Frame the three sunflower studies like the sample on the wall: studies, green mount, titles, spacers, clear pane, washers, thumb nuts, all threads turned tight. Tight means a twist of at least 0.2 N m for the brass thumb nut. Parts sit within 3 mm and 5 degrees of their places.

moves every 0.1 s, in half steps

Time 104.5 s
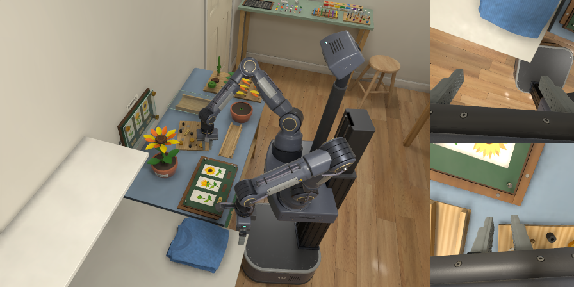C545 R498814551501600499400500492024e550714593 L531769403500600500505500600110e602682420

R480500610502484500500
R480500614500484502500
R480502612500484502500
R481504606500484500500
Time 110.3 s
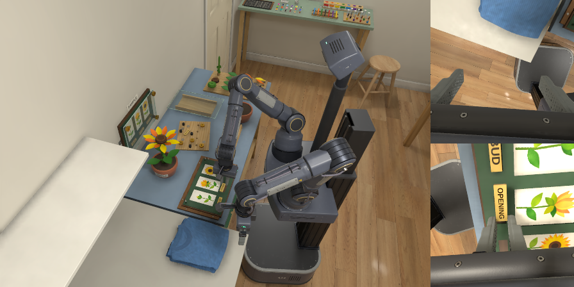C545 R521818491501600501405500530015e536712551 L531769402500600500505500600110e602682420

R502526496
R502508500
hold
hold
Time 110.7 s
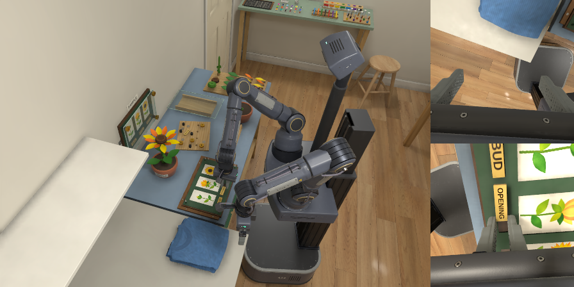C545 R521821490501600500405500531015e535714550 L531769403500600500505500600110e602682420

hold
hold
hold
R501500504
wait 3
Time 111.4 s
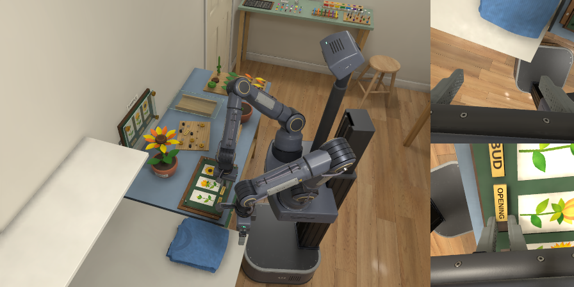C545 R521822490501600500405500531015e535714550 L531769403500600500505500600110e602682420

R500502498
R499508494
R499510496
R500508500
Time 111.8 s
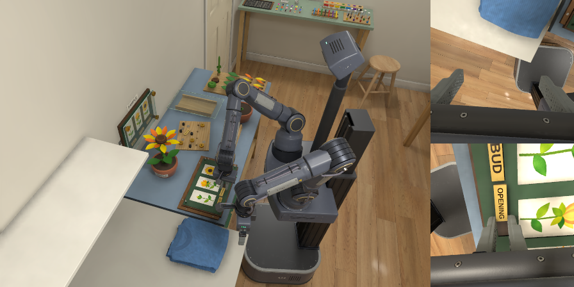C545 R520823489501600500405500531015e534715549 L531769403500600500505500600110e602682420

R502508502
R502508502
hold
hold
